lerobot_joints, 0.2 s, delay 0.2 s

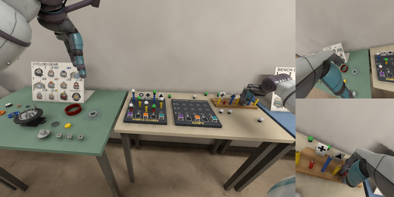R joints -16 67 56 83 57 -58 28, 460 -970 868, 3 -3 -100, 65 -76 5, 4, tips 22 44 154, 34 67 155, 9 70 155. L joints 118 19 -54 105 55 -115 65, 717 -41 1208, 0 0 -100, -100 0 0, 119, tips 22 14 152, 30 -130 154, 6 -130 154. Torso joints 383. Base. Camera 229 -45 1351, 71 -42 -56, -50 -86 0
{"right_j1.pos": -16.2, "right_j2.pos": 67.1, "right_j3.pos": 56.0, "right_j4.pos": 82.7, "right_j5.pos": 56.9, "right_j6.pos": -57.9, "right_j7.pos": 27.7, "right_grip.pos": 4, "right_thumb_x.pos": 21.8, "right_thumb_y.pos": 44.2, "right_thumb_z.pos": 153.5, "right_index_x.pos": 33.7, "right_index_y.pos": 67.3, "right_index_z.pos": 155.2, "right_middle_x.pos": 9.2, "right_middle_y.pos": 70.3, "right_middle_z.pos": 155.1, "left_j1.pos": 117.7, "left_j2.pos": 18.9, "left_j3.pos": -54.2, "left_j4.pos": 104.6, "left_j5.pos": 55.0, "left_j6.pos": -115.1, "left_j7.pos": 65.3, "left_grip.pos": 100, "left_thumb_x.pos": 21.5, "left_thumb_y.pos": 13.6, "left_thumb_z.pos": 151.9, "left_index_x.pos": 29.9, "left_index_y.pos": -129.7, "left_index_z.pos": 153.6, "left_middle_x.pos": 5.8, "left_middle_y.pos": -130.2, "left_middle_z.pos": 154.5, "t1.pos": 382.8, "forward.pos": 0.0, "left.pos": 0.0, "turn_left.pos": 0.0}

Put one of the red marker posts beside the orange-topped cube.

{"right_j1.pos": -16.2, "right_j2.pos": 67.2, "right_j3.pos": 57.1, "right_j4.pos": 83.0, "right_j5.pos": 56.9, "right_j6.pos": -59.0, "right_j7.pos": 27.3, "right_grip.pos": 0, "right_thumb_x.pos": 22.8, "right_thumb_y.pos": 55.6, "right_thumb_z.pos": 149.4, "right_index_x.pos": 32.8, "right_index_y.pos": 63.7, "right_index_z.pos": 153.2, "right_middle_x.pos": 8.2, "right_middle_y.pos": 65.9, "right_middle_z.pos": 152.0, "left_j1.pos": 117.7, "left_j2.pos": 19.0, "left_j3.pos": -54.2, "left_j4.pos": 104.6, "left_j5.pos": 55.0, "left_j6.pos": -115.1, "left_j7.pos": 65.3, "left_grip.pos": 100, "left_thumb_x.pos": 21.5, "left_thumb_y.pos": 13.6, "left_thumb_z.pos": 151.9, "left_index_x.pos": 29.9, "left_index_y.pos": -129.7, "left_index_z.pos": 153.6, "left_middle_x.pos": 5.8, "left_middle_y.pos": -130.2, "left_middle_z.pos": 154.5, "t1.pos": 382.8, "forward.pos": 0.0, "left.pos": 0.0, "turn_left.pos": 0.0}
